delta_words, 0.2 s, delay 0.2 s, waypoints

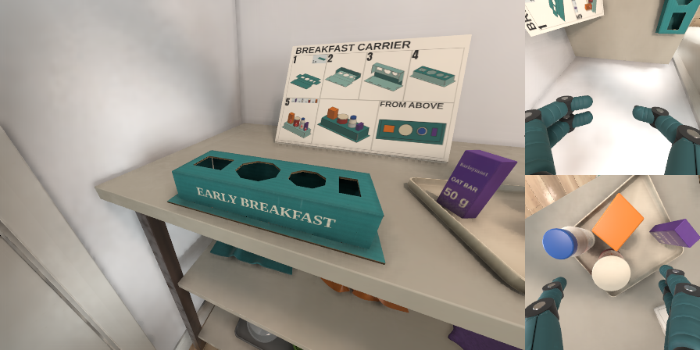R 401 54 164, -2 100 2, -72 -3 70, 126, tips 0 -75 145, 12 73 147, -12 74 147. L -24 -266 411, -43 82 38, -44 18 -88, 49, tips 0 34 131, 12 -32 132, -12 -33 132. Base. Head 20 28. Camera 169, 0 47 88, 100 0 0

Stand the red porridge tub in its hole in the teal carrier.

R down 12 close 33t500518500i500478500m500477500 L right 0 open 1t500500501i500500500m500500499 B500500500 E501500
